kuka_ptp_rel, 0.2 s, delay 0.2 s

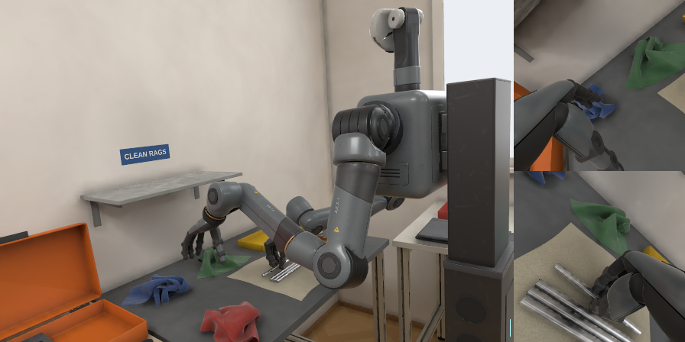R joints 27 15 -68 93 -2 -77 71, 472 73 19, -6 -2 -100, 99 10 -6, 6, tips 17 35 124, 24 57 125, 6 57 124, -13 56 121. L joints -5 20 1 121 14 -79 13, 505 338 133, 1 0 -100, -100 -9 -1, 96, tips 17 13 122, 29 -106 123, 6 -107 125, -18 -107 121. Torso joints 730. Base. Camera -297 927 502, 69 -71 -13, -72 -69 -8

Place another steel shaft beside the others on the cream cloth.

R: PTP_REL {A1 -0.97, A2 1.27, A3 -0.23, A4 1.80, A5 -0.37, A6 0.02, A7 -0.28}
R: GRIP(0.0)
